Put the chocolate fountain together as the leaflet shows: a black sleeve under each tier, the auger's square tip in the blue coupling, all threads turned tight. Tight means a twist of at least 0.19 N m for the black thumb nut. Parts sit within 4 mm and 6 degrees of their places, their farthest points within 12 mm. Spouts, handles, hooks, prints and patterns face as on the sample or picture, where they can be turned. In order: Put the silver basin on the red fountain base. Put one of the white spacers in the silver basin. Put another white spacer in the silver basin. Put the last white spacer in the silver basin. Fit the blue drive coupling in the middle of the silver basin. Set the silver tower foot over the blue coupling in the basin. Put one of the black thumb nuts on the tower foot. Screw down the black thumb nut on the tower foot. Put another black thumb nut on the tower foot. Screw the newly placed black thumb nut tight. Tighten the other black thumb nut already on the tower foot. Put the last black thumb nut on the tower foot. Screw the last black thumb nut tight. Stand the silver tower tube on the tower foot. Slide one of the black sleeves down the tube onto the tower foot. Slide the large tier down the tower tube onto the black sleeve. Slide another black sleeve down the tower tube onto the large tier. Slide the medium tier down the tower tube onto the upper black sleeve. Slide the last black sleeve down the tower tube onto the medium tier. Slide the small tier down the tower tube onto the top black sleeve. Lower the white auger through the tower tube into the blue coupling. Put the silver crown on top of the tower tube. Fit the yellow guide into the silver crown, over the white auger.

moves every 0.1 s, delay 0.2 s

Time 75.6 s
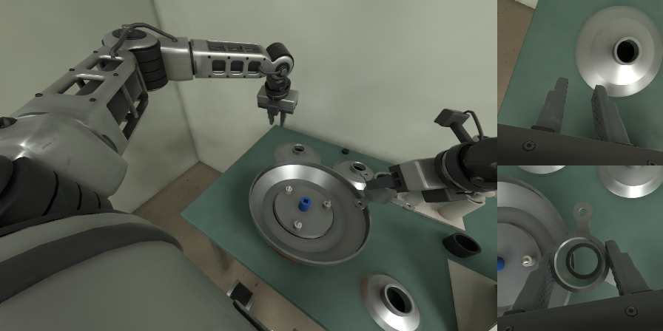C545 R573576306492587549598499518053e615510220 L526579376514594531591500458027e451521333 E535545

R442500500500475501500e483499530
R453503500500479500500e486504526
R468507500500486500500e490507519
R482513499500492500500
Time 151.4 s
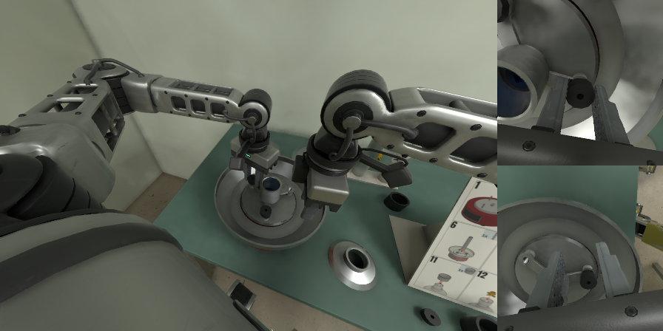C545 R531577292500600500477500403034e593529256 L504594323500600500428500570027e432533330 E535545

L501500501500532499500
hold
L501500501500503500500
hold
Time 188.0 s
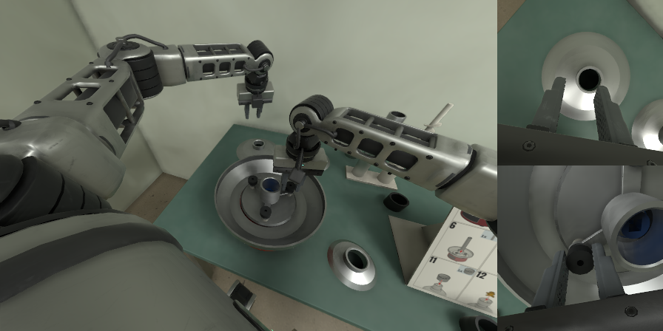C545 R529594316500600501402500521027e579539264 L504580391495594534599499517032e446525334 E535545

R500501501500559501500
R500501501500559500500
R500501501500560500500
R500501502500560501500
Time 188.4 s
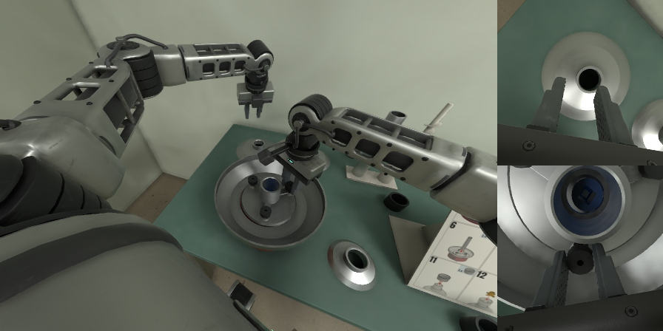C545 R529593316501600500453500588027e578540264 L504579391495594534599499517032e446525334 E535545

R501501502500559500500e498509499
R501501502500559500500
R501501502500560500500
R502501502500560500500
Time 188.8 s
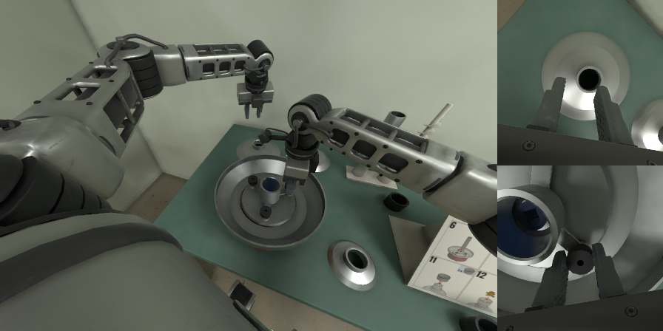C545 R529594317501600500538500593027e578542264 L504579391495594534599499517032e446525334 E535545

R502501502500559500500
R502501502500559500500
R502501501500560500500
R503501501500560500500
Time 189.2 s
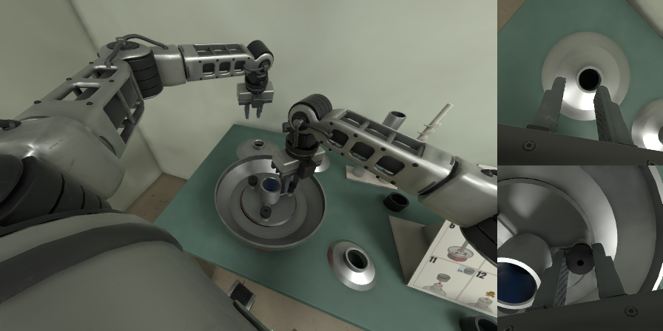C545 R529594317500600499595500531027e577545264 L504579391495594534599499517032e446525334 E535545

R503501501500560500500
R503501500500560500500e500511497
R503501500500559500500
R503501500500559500500
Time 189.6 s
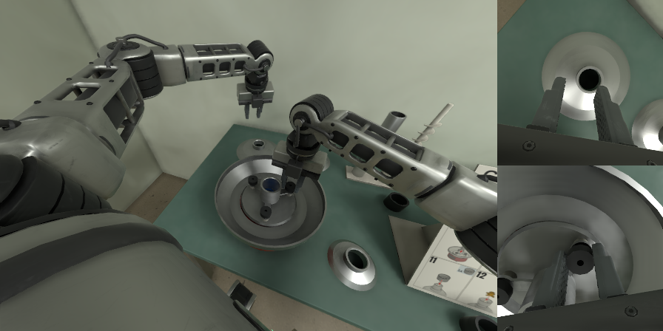C545 R530594317500600499584500446027e577547264 L504579391495594534599499517032e446525334 E535545

R502501499500560500500e503500499
R502501499500560500500
R502501499500559500500
R502500499500555500500
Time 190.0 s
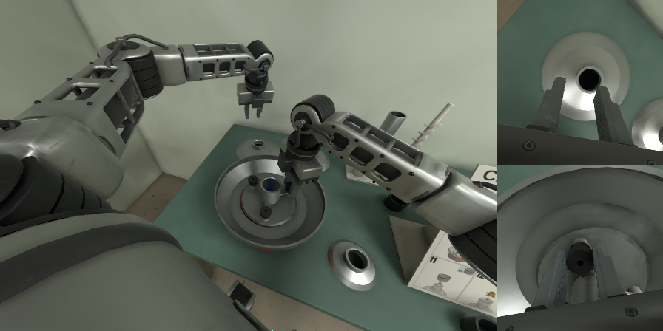C545 R530593317499600500513500401027e577550263 L504579391495594534599499517032e446525333 E535545

R502500499500536500500
hold
hold
hold
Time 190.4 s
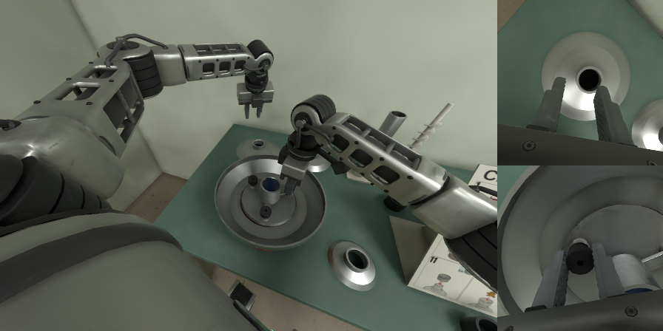C545 R530593316499600500451500413027e576552262 L504579391495594534599499517032e446525333 E535545

R502500499500500500510
R502500499500500500505
R500500500
hold
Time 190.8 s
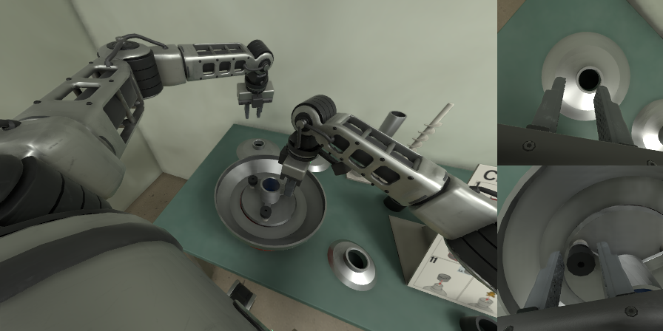C545 R530594316499600500450500413036e576552262 L504579391495594534599499517032e446525333 E535545

R499500501500486500500
R500500501500463500500
R500500501500446500500
R500500501500441500500
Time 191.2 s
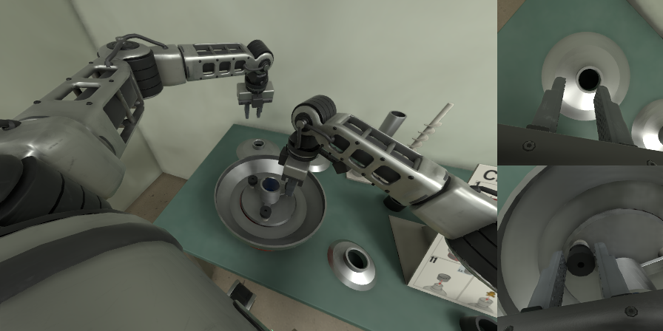C545 R530594316499600500464500407032e577551262 L504579391495594534599499517032e446525333 E535545

R500499501501440500500
R500500500501440500500
R500500500500440500500
R499500501500440499500
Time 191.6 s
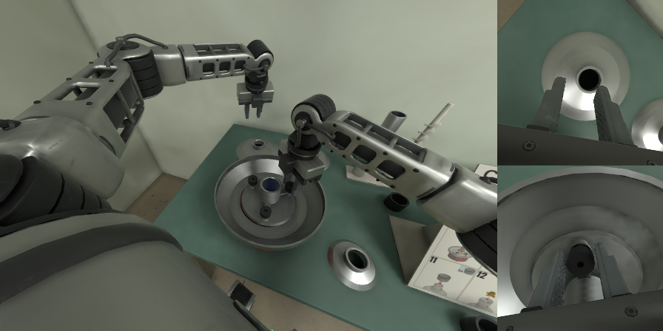C545 R530594317499600500548500412032e577548263 L504579391495594534599499517032e446525333 E535545

R499500500500440500500
R499499500500440500500
R500500500501440500500
R500500500501440500500
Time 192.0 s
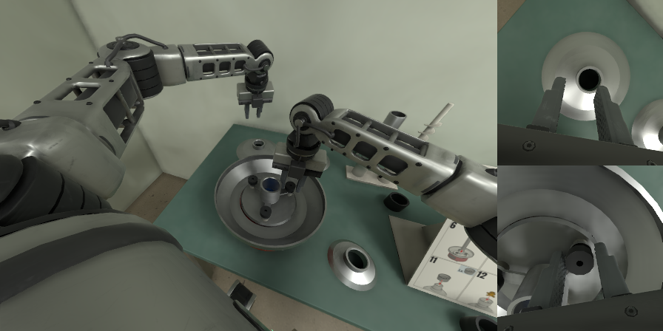C545 R530594317500600499598500481032e578544264 L504579391495594534599499517032e446525333 E535545

R500500500500440500500
R500500499500440500500
R500500499500440500500
R500499500500440500500e500499500
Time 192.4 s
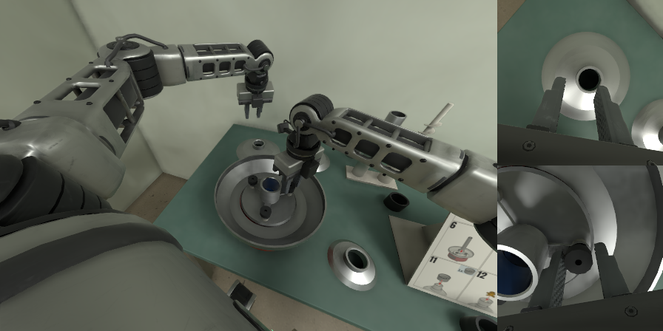C545 R530594317500600500577500564032e578542264 L504579391495594534599499517032e446525333 E535545

R500500501500440500500
R500500500500440500500
R500500500500440500500
R500500500500440500500
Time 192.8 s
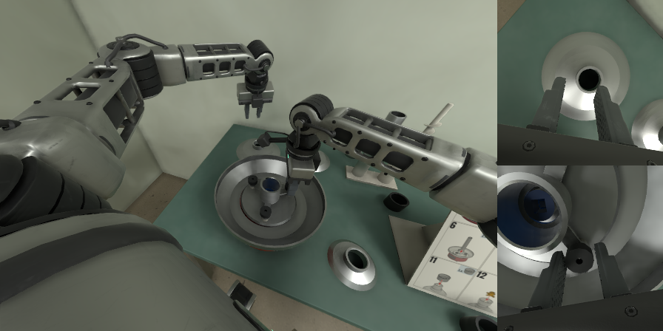C545 R529594317500600500499500600032e578541264 L504579391495594534599499517032e446525333 E535545

R500500500500440500500
R500499500500440500500
R500500500500440500500
R500500500500440500500
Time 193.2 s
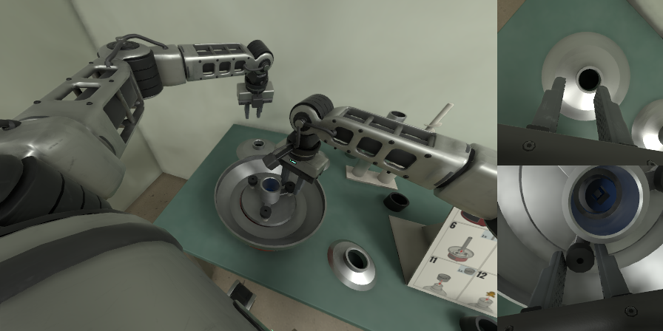C545 R530593317500600500422500562032e579539264 L504579391495594534599499517032e446525333 E535545

R500500500500440500500
R500500500500440500500
R500500500500453500500
R500500500500477500500
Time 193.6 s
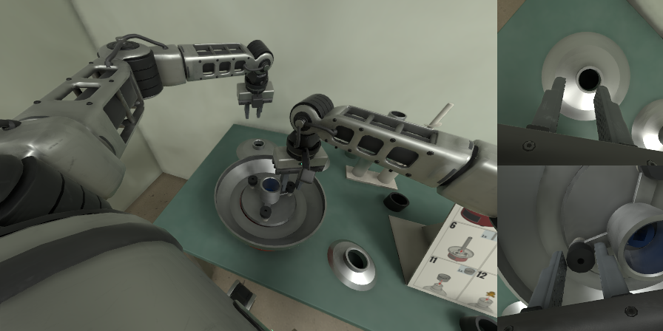C545 R529593317500600500402500479032e579537264 L504579391495594534599499517032e446525333 E535545

R500500500500494500500
hold
hold
R500500500500500500469
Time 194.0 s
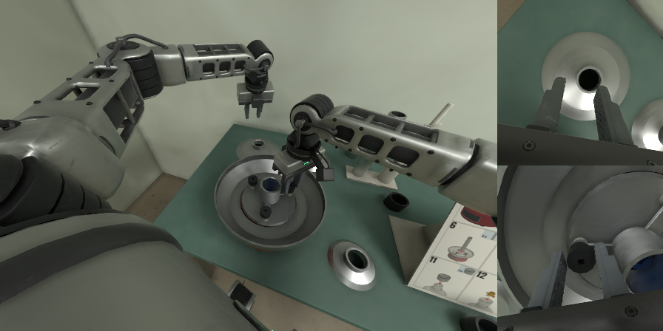C545 R530593317500600500414500449032e579537264 L504579391495594534599499517032e446525333 E535545

hold
hold
hold
R501500501500514500500
R501500501500537500500
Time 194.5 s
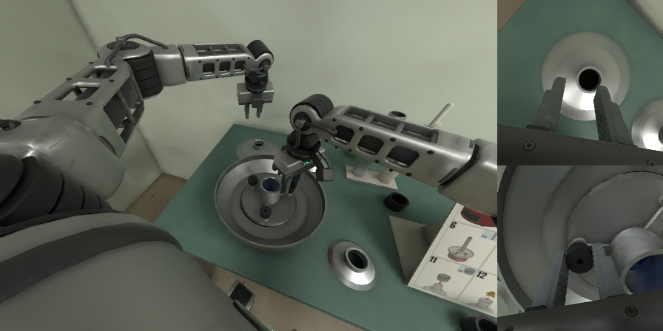C545 R529593317500600500414500449027e579537264 L504579391495594534599499517032e446525334 E535545

R501500501500554500500e501504499
R501500501500560500500
R501500501500561500500
R501500501500561500500
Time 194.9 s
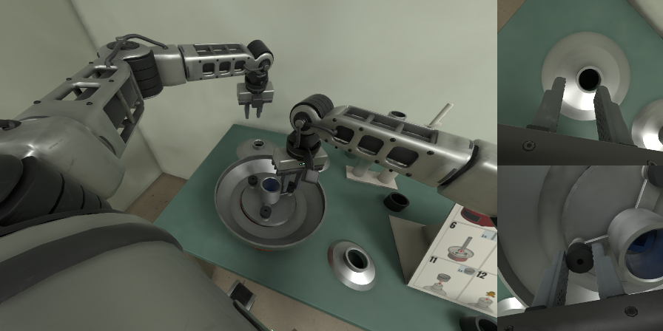C545 R529593317500600500400500492027e579537264 L504579391495594534599499517032e446525334 E535545

R501500501500561500500
R501500500500561500500
R501500500500561500500e499506500
R501500500500561500500
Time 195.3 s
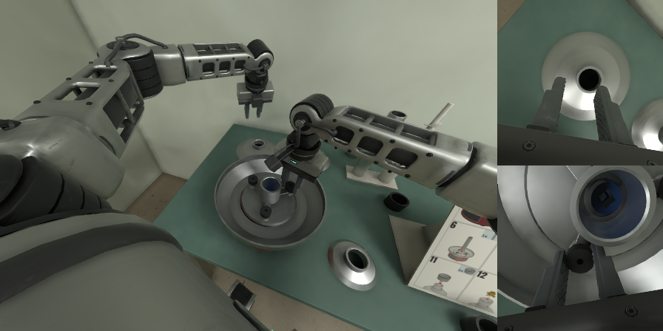C545 R529593317500600500431500572027e579538264 L504579391495594534599499517032e446525334 E535545

R501500501500561500500
R501500501500560501500
R501500500500560501500
R501500500500561500500
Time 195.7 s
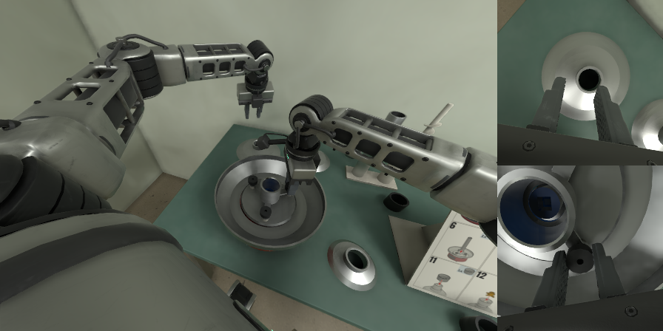C545 R529594317500600500513500599027e579540264 L504579391495594534599499517032e446525334 E535545

R501500500499561500500
R501500500499560500500
R501500500500560500500e499508499
R501500500500561500500
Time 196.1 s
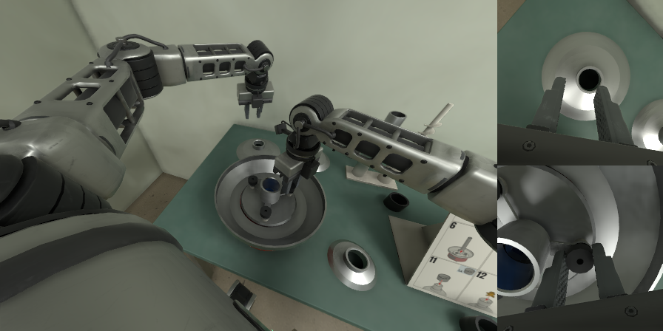C545 R529594317500600500585500552027e579542264 L504579391495594534599499517032e446525333 E535545

R501500500500561501500
R501500500500560501500
R501500500500560500500
R501500500500560500500
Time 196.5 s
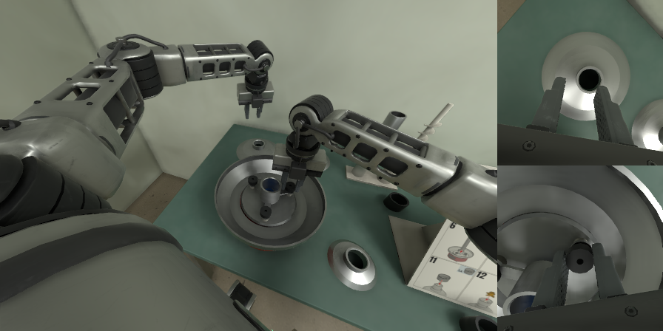C545 R529594317500600500594500467027e578545264 L504579391495594534599499517032e446525333 E535545

R501500500500560500500
R501500500500561501500
R501500500500561501500e498511498
R501500500500560500500
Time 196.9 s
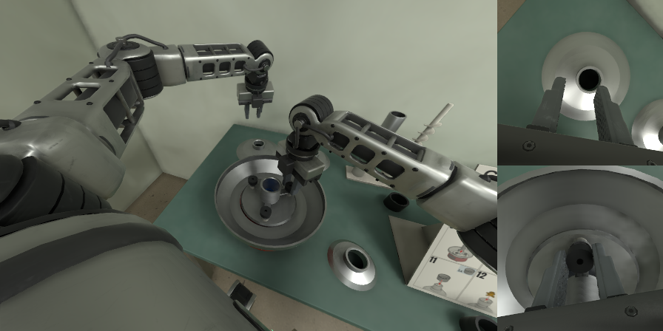C545 R529594317500600500535500406027e577547263 L504579391495594534599499517032e446525333 E535545

R501500500500547500500
R501500500500524500500
hold
hold
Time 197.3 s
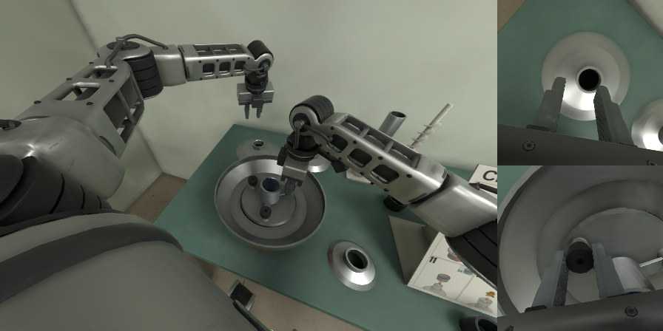C545 R529594317500600500455500411027e576551263 L504580391495594534599499517032e446525333 E535545

R501500500500500500510
R501500501500500500505
hold
R500500500500499500500
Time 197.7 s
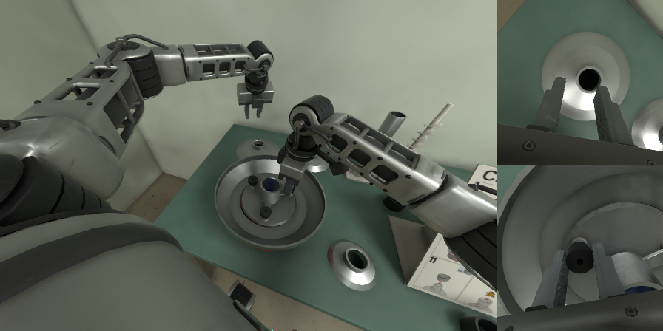C545 R529594317500600500449500414027e576551263 L504580391495594534599499517032e446525333 E535545

R499500499500495500500
R500500499500475500500
R500500500500453500500
R500500500500442500500
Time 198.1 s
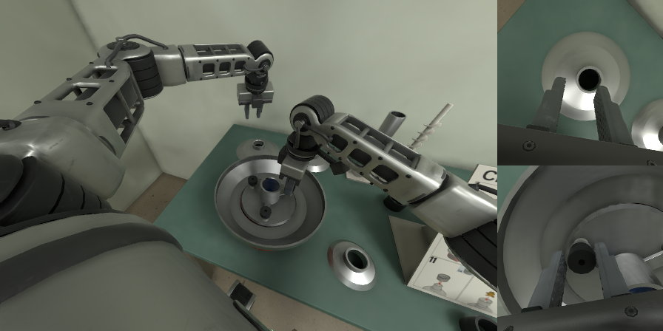C545 R530594317500600500452500412032e576551263 L504580391495594534599499517032e446525333 E535545

R500500500500440500500
R500500500500440500500
R499500500500440500500
R500500500500440500500
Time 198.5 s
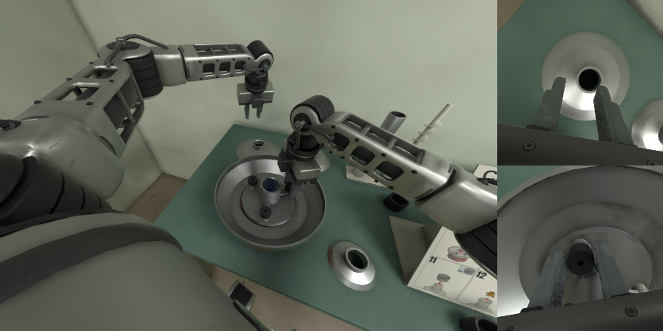C545 R530594317500600500527500404032e577548263 L504580391495594534599499517032e446525333 E535545

R500500500500440500500
R500499501501440500500
R500500500501440500500e501499500
R500500500500440500500
